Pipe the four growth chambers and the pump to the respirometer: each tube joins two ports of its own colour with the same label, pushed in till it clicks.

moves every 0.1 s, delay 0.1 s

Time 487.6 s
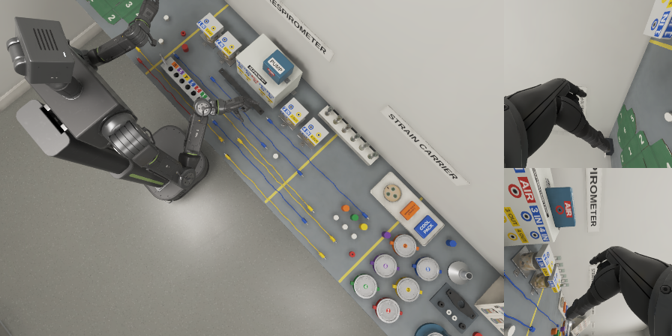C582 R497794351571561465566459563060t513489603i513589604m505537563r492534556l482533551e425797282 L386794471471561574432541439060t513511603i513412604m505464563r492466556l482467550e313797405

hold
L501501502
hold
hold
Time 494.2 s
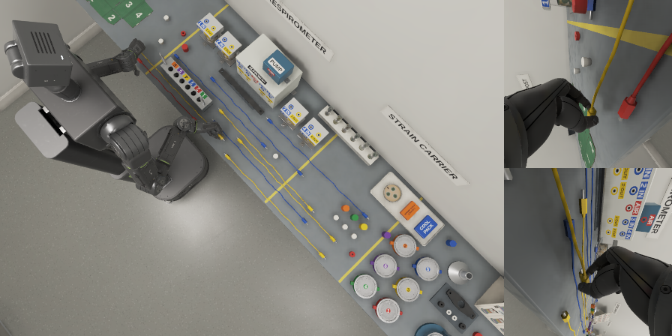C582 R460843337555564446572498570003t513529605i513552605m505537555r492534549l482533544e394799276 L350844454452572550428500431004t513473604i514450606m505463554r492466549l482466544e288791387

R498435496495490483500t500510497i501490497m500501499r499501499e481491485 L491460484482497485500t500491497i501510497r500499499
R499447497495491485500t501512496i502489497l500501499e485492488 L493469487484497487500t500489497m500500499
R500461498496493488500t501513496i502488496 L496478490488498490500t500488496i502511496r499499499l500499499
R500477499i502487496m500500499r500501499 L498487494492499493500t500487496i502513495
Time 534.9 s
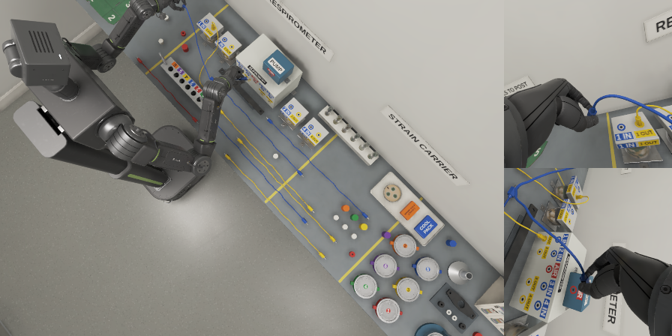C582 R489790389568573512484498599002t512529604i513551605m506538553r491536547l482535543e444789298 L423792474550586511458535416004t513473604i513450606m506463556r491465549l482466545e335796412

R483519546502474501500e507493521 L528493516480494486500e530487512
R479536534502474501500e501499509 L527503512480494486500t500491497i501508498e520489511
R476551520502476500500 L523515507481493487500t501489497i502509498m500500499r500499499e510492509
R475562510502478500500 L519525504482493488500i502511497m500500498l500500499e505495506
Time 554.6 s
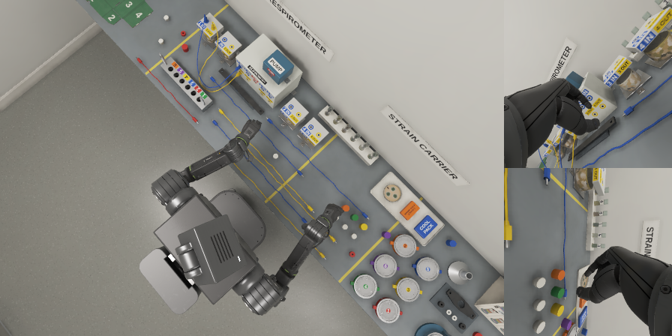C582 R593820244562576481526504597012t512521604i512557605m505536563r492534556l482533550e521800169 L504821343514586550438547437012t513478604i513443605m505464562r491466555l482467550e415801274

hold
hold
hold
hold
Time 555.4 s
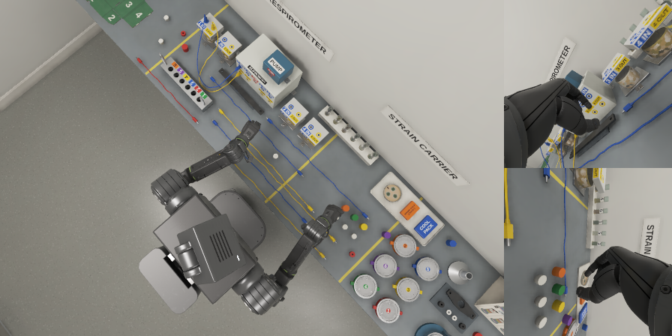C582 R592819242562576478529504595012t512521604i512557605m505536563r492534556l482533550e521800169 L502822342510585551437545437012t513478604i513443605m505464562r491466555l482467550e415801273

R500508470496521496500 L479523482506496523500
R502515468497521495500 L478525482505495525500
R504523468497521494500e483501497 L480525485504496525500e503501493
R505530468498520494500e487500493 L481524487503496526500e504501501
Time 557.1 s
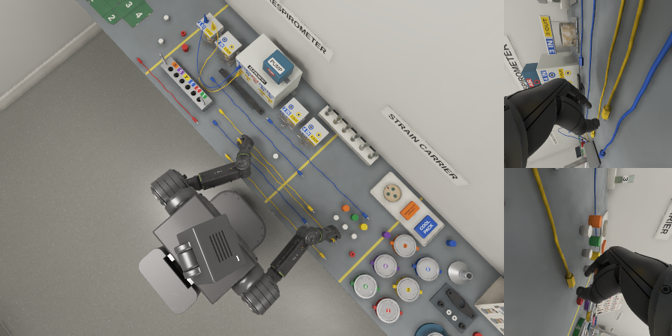C582 R597847216551567446573500569012t512521604i512557605m505536563r492534556l482533550e509802168 L486846333449567554428500431012t513478604i513443605m505464562r491466555l482467550e422803269

R497510499 L498511499
R496516499 L498517499500501500500
R497518499e503500501 L498519499
R498516499e505500500 L498517499
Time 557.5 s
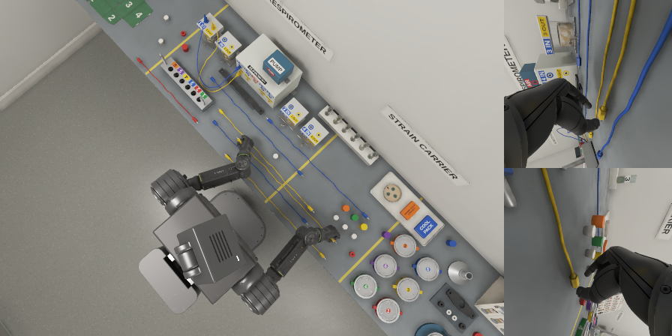C582 R596850215551567446573500569012t512521604i512557605m505536563r492534556l482533550e508802169 L486849332449567554427500431012t513478604i513443605m505464562r491466555l482467550e422803269

R499512499e505500500 L499513499
Re503500500
hold
R498502499500500500500t501501500 L499501500
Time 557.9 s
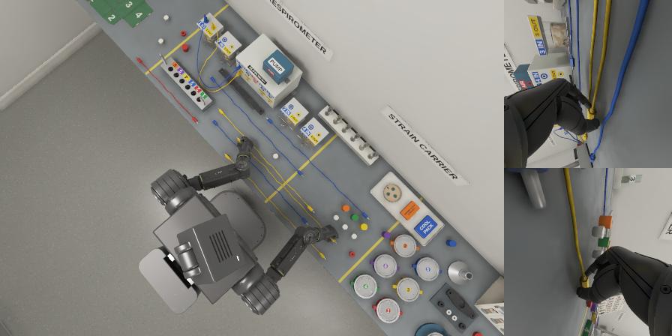C582 R596854215551567446573500569012t512521604i512557605m505536563r492534556l482533550e510802169 L486854332449567554427500432012t512478604i513443605m505464562r491466555l482467550e423803269

Rt501505499i501495499m500500499r500500499l500500499 Lt501498500i501503500
Rt502510498i502490498m500500497r500500497l500500498 Lt501493499i501508498m500500498r500500499l500500499
Rt502511497i502488497 Lt502488498i502512497m500500497r500500497l501500498
Ri502489497m500500497l501500498 Li502511497
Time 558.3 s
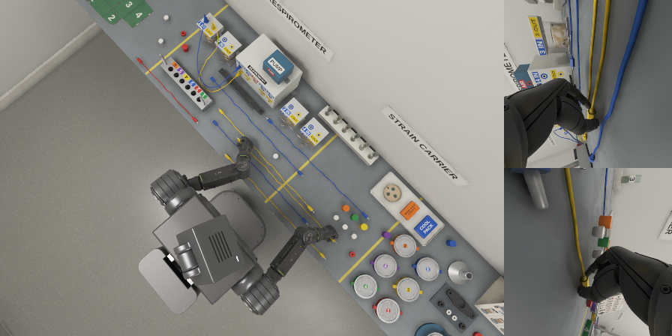C582 R596854215551567446573499569007t512526603i512555605m506536561r492534555l482533549e510802169 L486854332449567555427500432010t512476604i513445605m505464562r491466555l482467550e423803269

Rt501506498i502490497m500500497r500500498l501500498 Lt501492498i501509498m500500497l501500498
Rt501505499r500500498 Lt501492498r500500498l501500498
Rm500500497r500500498l500500498 Li501510497m500500497r500500498
R499497499r500500498l500500498 L499497500t502491497i502510497r500500498l500500498
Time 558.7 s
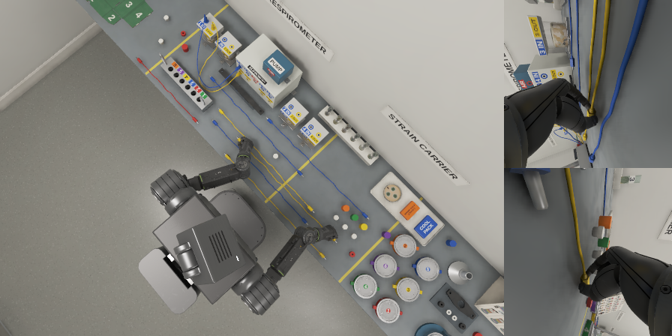C582 R596854215551567446573499569003t513529603i513553604m506536557r492534552l483533547e510802169 L486854332449567555427500432004t512473604i513448605m506463558r492466552l483467547e423803270

R498491500t501506499m500500497r500500498 L499491501
R497478502499499500500r500500498l500501498 L499479503499500498500t501491497m500500498r500500498l500500498
R494464505500498499500t500505499i500496499m500501498r500501498 L500466506499500496500t500494499i501506499m500500498r500499498l500499498
R489453510500495498500t500502499i500499500 L500453512499501492500t499497500i500503500m500499498l500499499
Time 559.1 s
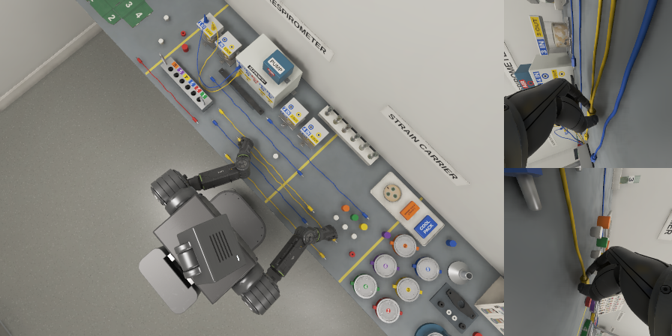C582 R596852216551567446573500569003t513528604i514551604m506536554r492534550l482533545e509802168 L486852333449567554427500432003t513472604i514450604m506463556r492466550l482467545e422803270

R483448516500492498500t500503499m500501501r500501500l500501500 L501443519499501488500i500503499m500499500l500499500
R478448523500489497500t500504499i501497500 L502437526499502483500m500500501r500499500e484495518
R475451529500487497500t500505499i501495499r499501500 L504435530499502480500t500493498i500506498e486494522
R473455533500485497500t500506498i501493498m500500499r499501499 L506436533499502478500t501492498i501507498e489493526
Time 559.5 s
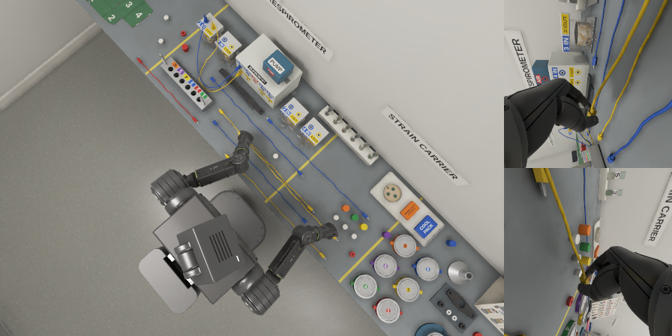C582 R592837220556566450568499574004t513528603i514552605m506537554r492535549l482535544e508801165 L487836338458573553427507432005t512473604i513449605m506463554r492465549l482466544e418802272

R472459536500484497500t500507498i500492498l500500499 L508437535498502476500t501493498i501506499
R473463539500484496500t500508497i500492497r500501499 L510440535497502476500t501495499i501504499
R474467540500484497500r500501499e506502506 L510444533497502477500r500500501l500500501
R479473535501486497500t500510497i501491497e508502507 L509453527498501480500t500495499i500505499m500500501
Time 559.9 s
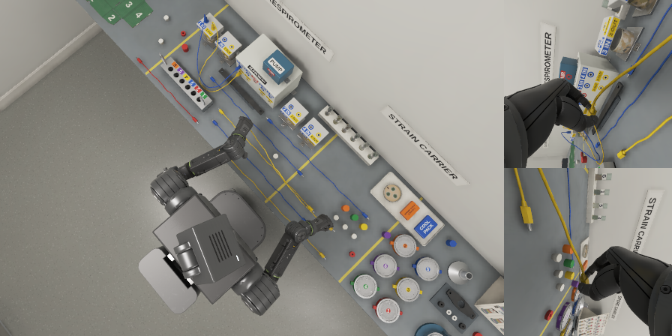C582 R584824231566564460555497584003t513528603i513551605m506537553r491536548l482535543e507800164 L490817348478582552429523433004t513472604i513449605m506463555r492465549l482466544e415800280

R484481527500489498500 L508465520498501485500
R490488516 L505478512499500490500
Rt500507498i501492498 L502489506500500495500
Rt500503499i501496499
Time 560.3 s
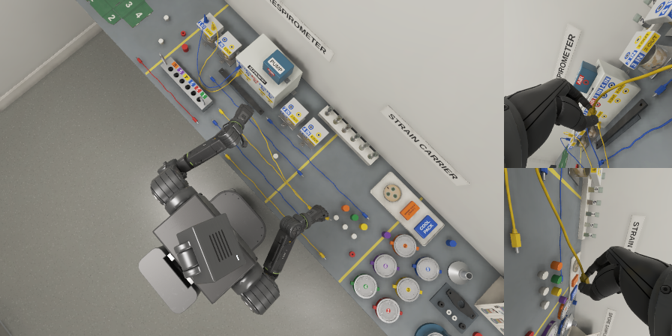C582 R578816242572562469543495590002t513529603i513551605m506537553r491536547l482535543e509801166 L493805356495586550434535433004t513473605i513449605m506463556r492465550l482466545e417799287

R499499500501499500500t500502500i500497500m500500501r500499501l500500501 L500498499
Rm500500502
Rt500504499r500499502l501500502
Rt500505499i501495499
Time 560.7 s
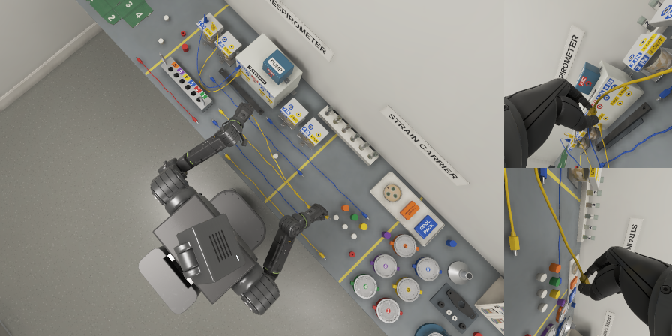C582 R578816242572562470542495591004t512528604i513552605m506537554r491535548l481535544e509801166 L494804356496586550434536433004t513473605i513449605m506463556r492465550l482466545e417799287

hold
hold
hold
hold
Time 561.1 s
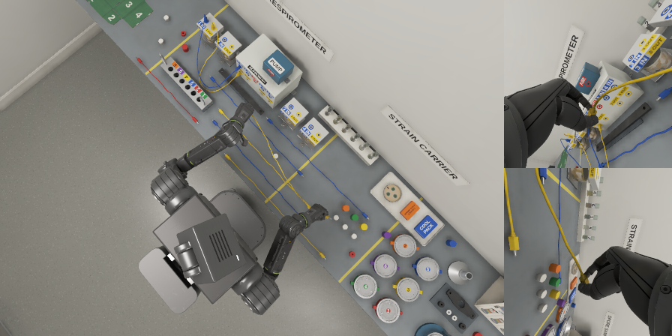C582 R578816242572562470542495591003t512528604i513552606m506537555r491535550l482535545e509801166 L494804356496586550434536433004t513473605i513449605m506463556r492465550l482466545e417799287

hold
hold
B500502500
B500508500
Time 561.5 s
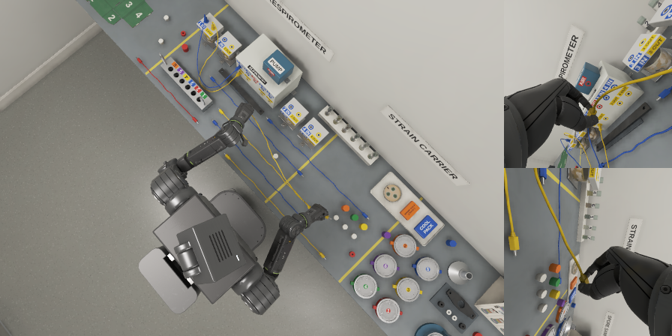C582 R578816242572562470542495591003t512528604i513552606m506537555r491535550l482535545e509801166 L494804356495586550434535433004t513473605i513449605m506463556r492465550l482466545e417799287

B500516500
B500524500
B499533500
B499540500
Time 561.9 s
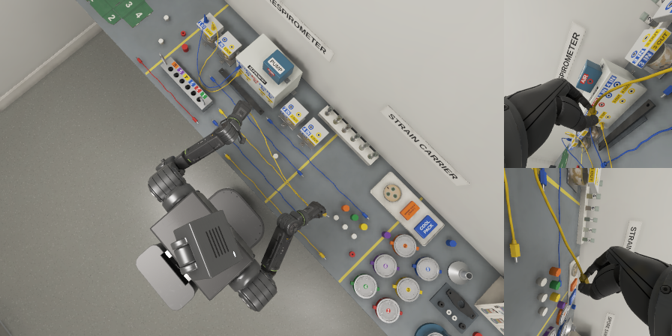C582 R574816246572562470542495591003t512528604i513552606m506537555r491535550l482535545e505801170 L490804360495586551434536433004t513473605i513449605m506463556r492465550l482466545e413799291

B499547499
B500553499
B499558499
B499561500
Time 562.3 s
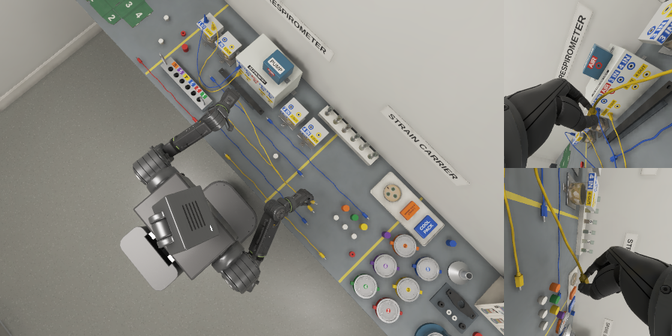C582 R561816260572562470542495591003t512528604i513552606m506537555r491535550l482535545e492801184 L477804374495586551434536434004t513473605i513449605m506463556r492465550l482466545e400799305

B499564500
L498499500 B500567500
B499568499
B499567499
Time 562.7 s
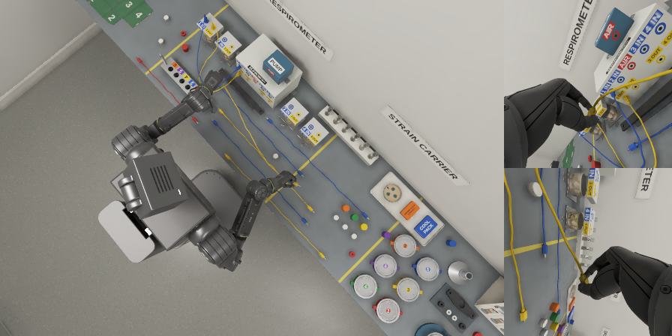C582 R543816280572562470542495591003t512528604i513552606m506537555r491535550l482535545e474801204 L459804394496586550434536434004t513473605i513449605m506463556r492465550l482466545e382799325

B499565499
B500563500
B499559500
B499555500
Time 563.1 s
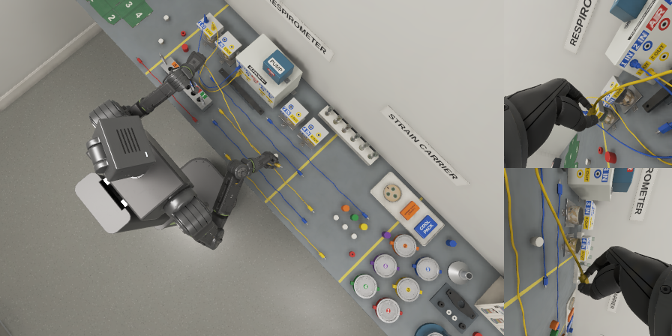C582 R524816301572562470542495590003t512528604i513552606m506537555r491535550l482535545e455801225 L440804415496586550434536434004t513473605i513449605m506463556r492465550l482466545e363799346

B499549499
B500543500
B500535500
B499527500
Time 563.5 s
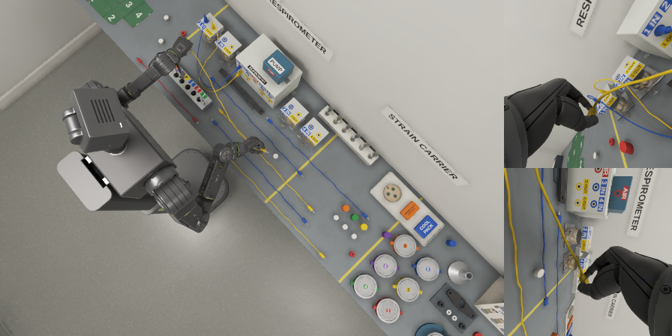C582 R509816316572562470542495590003t512528604i513552606m506537555r491535550l482535545e441801240 L426804431496586550434536434004t512473605i513449605m506463556r492465550l482466545e349799361

B499519499
B500511500
hold
Rt501505499m500500501l500499500
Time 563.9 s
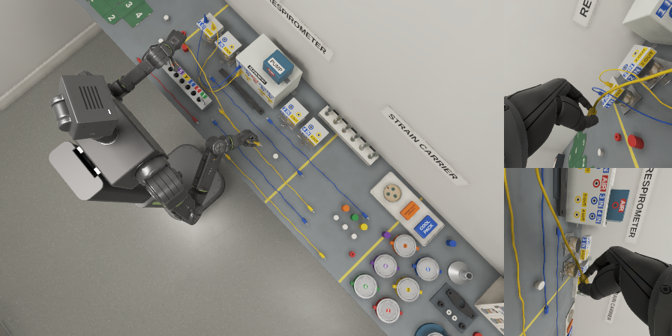C582 R503816323572562470542495590003t512528604i513552606m506537555r491535550l482535545e435801247 L420804438496586550434536434004t512473605i513449605m506463556r492465550l482466545e343799368

Lt499495498i501505498
hold
hold
hold
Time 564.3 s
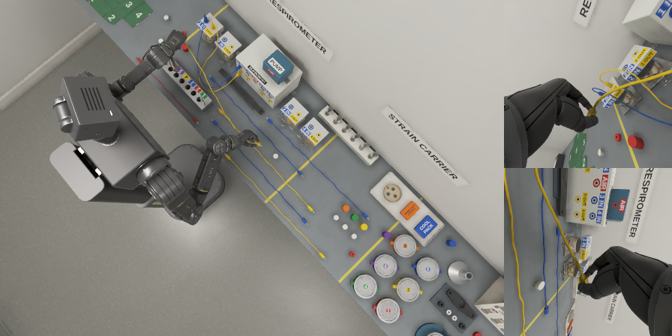C582 R504816322572562470542495590003t513529604i513552606m506537556r491535550l482534545e435801247 L420804437496586550434535434004t512473604i513450605m506463556r492465550l482466545e343799368

hold
hold
hold
hold
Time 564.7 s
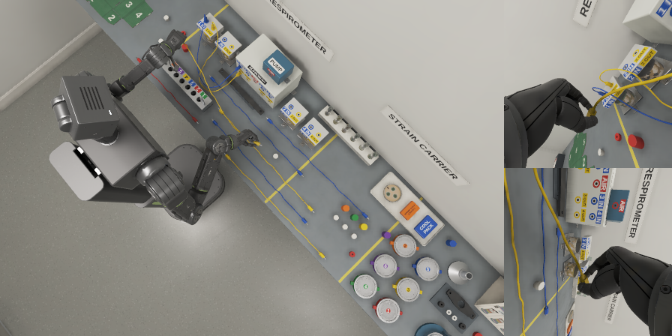C582 R504816323572562470542495590003t513529604i513552606m506537556r491535550l482534545e435801247 L420804437496586550434535434004t511473604i513450605m506463556r492465550l482466545e343799368

hold
hold
R497493504500499500500 L502490502500500498500t502495499
R494487511500496500500 L505480506499500496500
R487482526501492500500 L514467514497500491500
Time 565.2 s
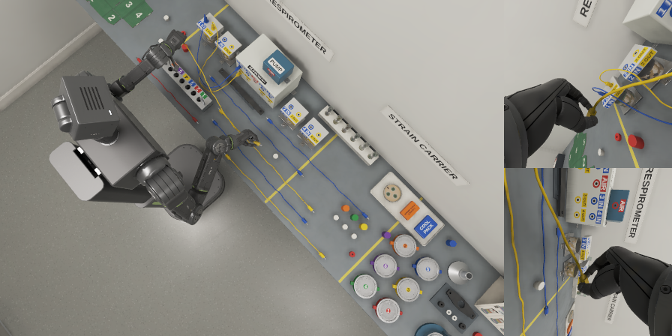C582 R503815323572562470542495591003t513529604i513552606m506537556r491535550l482534545e435801248 L420803438497586550434536434004t512473604i513450605m506463556r492465550l482466545e344798369

R481479541501487501500 L522458522495499486500
R477479553501483501500 L529455527493499482500
R476480560501481502500 L532456529492499479500
R477481563501480502500t500506498i501493498 L535458527491499478500
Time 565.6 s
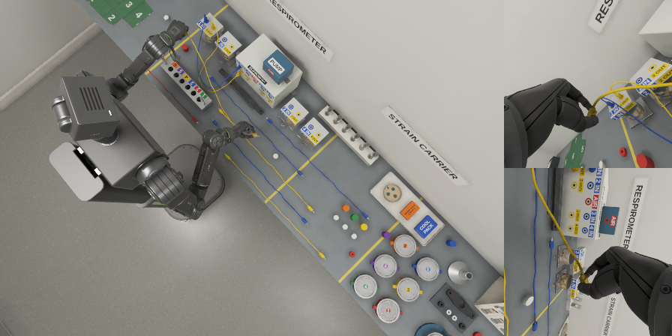C582 R499810334575563478532494595003t513529604i513552606m506537556r491535550l482534545e437802253 L426793443506588546439540431004t513473604i513450605m506463556r492465550l482466545e350798375

R478481564501479503500t500508498i501492498m500500499r500500499 L536459524491499478500t500493498
R480481564500478503500t500509497i501491497m500500498r500501499l500501499 L538460520490498479500t500492498i501506498m500500499r500500499
R483481565500478504500t500510497i501490497r500501498 L539461517490498479500t500491498i501508498l500500499
R487481566500477505500t501511496i502489496m500500498l500501499e539489546 L541463512489498479500t501490497i501509497m500499498r500499498l500499498
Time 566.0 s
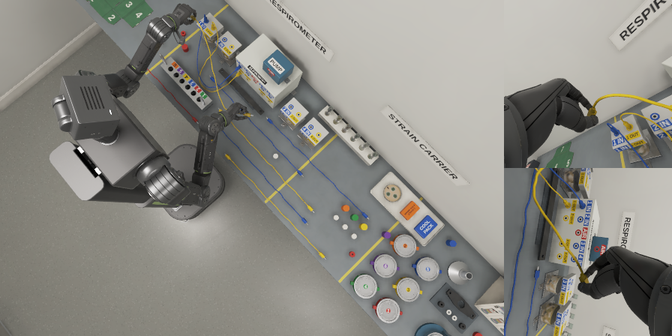C582 R492805354576565495512495599002t513529604i513551606m506537555r491535549l482534545e442803266 L438781451526589538450546426004t512473604i513450605m506463556r492465550l482466545e364795383

R490481567499476505500i502489496l500501499e556480544 L543465507488498479500t501489497i501510497
R493484564498476506500e569471540 L543469501486497480500t501490497i501509497m500499498e538483512
R496490560497476506500t501511496e568465536 L543475497485497481500t501492498i501507498e533484511
R498499553497476507500e561463530 L541485492484496482500t502490497i502509497e525487507
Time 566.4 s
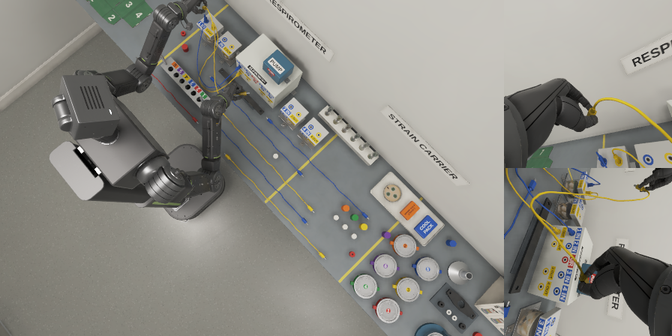C582 R488799376572568512487496599002t513529604i513551605m506537553r491536548l481535543e457799280 L452770454545585527462545419004t512472604i513450605m506462554r492464548l482465543e378790386

R499509546496476507500e547467525 L537496490483496483500t502489497i502510497r499500499e519492503
R497524536496477506500e532475517 L532511487481496483500t502488496i502510496e508497500
R495537527496477506500e519483512 L527524487481496484500e498501500
R492551519496478505500 L521538488480496485500e491506495
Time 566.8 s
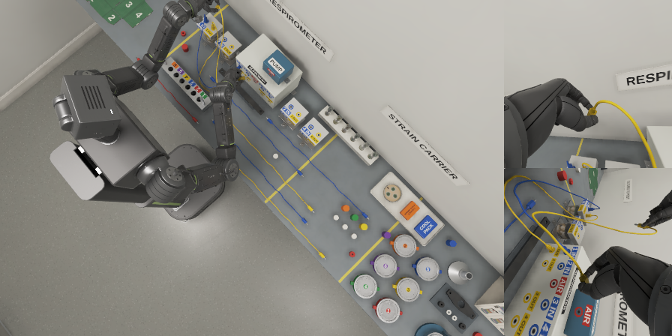C582 R487801392563573526463499593002t513529604i513551605m506537553r491536548l481535543e472789289 L465767452559579514474535410004t512472604i514450605m506462553r491464547l482465543e385787388

R491560512497480504500 L516550489481496487500t501491497i500509497e487509493
R491566506497482503500 L511559490482497488500t501495499i500505499e484512490
R492567502498484502500 L508566491483497489500t501496499i500504499m500501501r500500501l501500501e486513485
R495564501498486502500 L505569492485497491500m500501502r500501502l501501501e487512485
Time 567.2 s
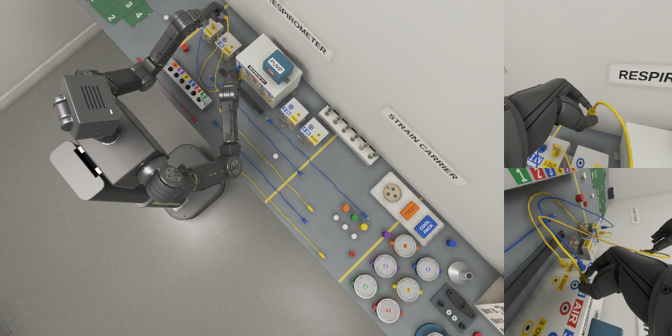C582 R484818398553577535443501582002t513529604i513551605m506537553r491536548l481535543e474787290 L471781448570571501482520404004t512472604i513450605m506462553r491464547l481465543e381790386

R499557502498488501500 L503571493487498492500m500501503l501501502e487510489
R504546504499491501500 L501570494490498494500e489508492
R508534507499494501500 L499565496493499496500t501494498i501506498
R510521508 L499552498495499497500t501493498i501507498
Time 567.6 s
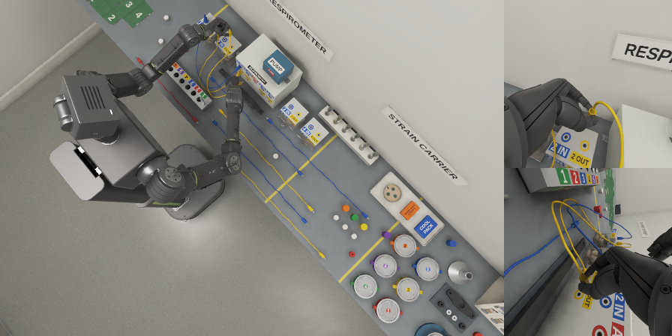C582 R483839400546579541432502573002t513529604i513551605m506537553r491536548l481535543e474785295 L473805446577563492486505401004t512473604i513450605m506463556r491465549l482466545e376794382

R508511507500498500500 L499538498t501494498i501505498m500499499l500500499
R506504504 L499522498i501505499m500500499
Rt501508498i501493498r500501499 L499510498t501495499i501504499
Rt500505499i500496499r500501500l501499500 Lm500500501l500500501
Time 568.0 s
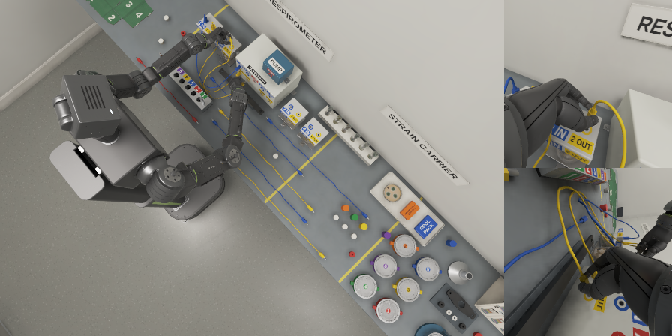C582 R486843402545579542430502571002t513529604i513551605m506537553r491536548l481535543e474783299 L473817446578561491486502401004t513473604i513450605m506463555r491465549l482466544e376795380

Rm500500502r500499501l501499501 Lr500500501
R499498499r500499502
hold
hold
